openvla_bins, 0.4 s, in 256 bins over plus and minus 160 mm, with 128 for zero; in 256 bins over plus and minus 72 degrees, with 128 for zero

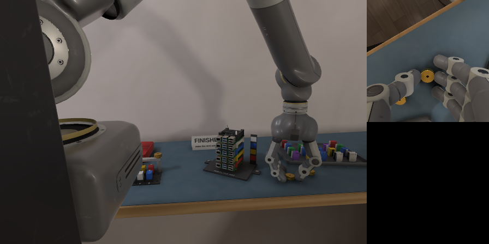R 308 144 588, 5 97 22, -87 -7 48, 21, tips 0 -24 177, 30 18 178, 0 21 179, -30 19 178. Base. Camera 310, -4 -97 -23

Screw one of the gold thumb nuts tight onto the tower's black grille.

128 119 126 128 128 128 7 128 137 124 128 123 126 128 123 126 128 125 126 128 128 128
